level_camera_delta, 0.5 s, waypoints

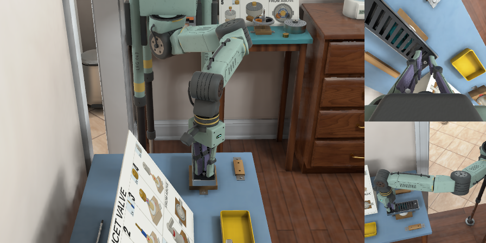R 53 763 1052, 0 100 0, 70 0 -71, 16. Base. Camera 1674, -1 51 86, 100 1 0

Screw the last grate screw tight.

R501500499500515500484 B500500500
